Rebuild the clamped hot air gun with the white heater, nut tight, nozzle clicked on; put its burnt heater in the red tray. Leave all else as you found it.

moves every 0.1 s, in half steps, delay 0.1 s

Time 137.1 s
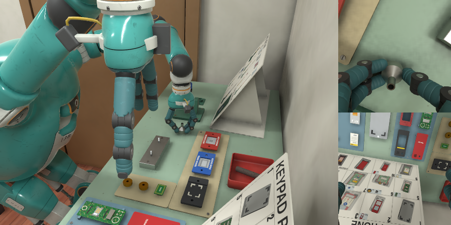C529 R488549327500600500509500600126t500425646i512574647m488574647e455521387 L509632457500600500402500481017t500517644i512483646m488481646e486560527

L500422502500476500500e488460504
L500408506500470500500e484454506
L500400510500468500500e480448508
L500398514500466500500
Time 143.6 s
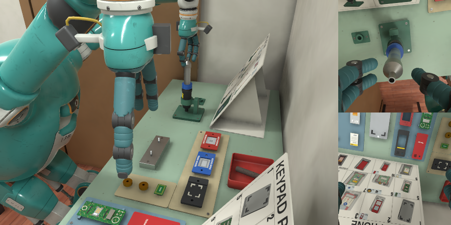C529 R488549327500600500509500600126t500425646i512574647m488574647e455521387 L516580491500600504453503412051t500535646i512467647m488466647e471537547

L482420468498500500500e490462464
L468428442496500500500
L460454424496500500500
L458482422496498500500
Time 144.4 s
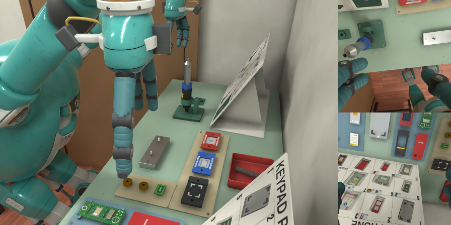C529 R488549327500600500509500600126t500425646i512574647m488574647e455521387 L505563470500600500453501412069t500543645i512457647m488458646e470527532

L500500500
hold
hold
hold
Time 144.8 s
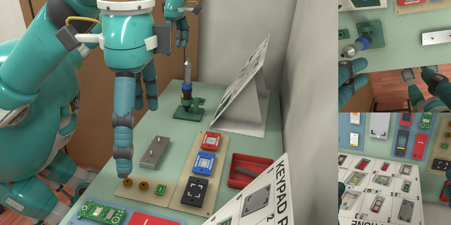C529 R488549327500600500509500600126t500425646i512574647m488574647e455521387 L505563470500600500453500412069t500543645i512457647m488458646e470527532

hold
hold
hold
hold
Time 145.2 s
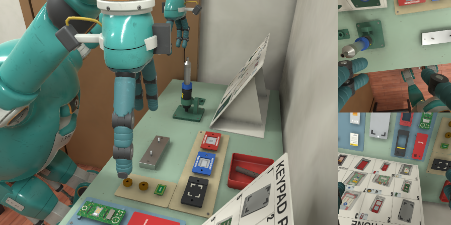C529 R488549327500600500509500600126t500425646i512574647m488574647e455521387 L505563470500600500453500412069t500543645i512457647m488458646e470527532

done
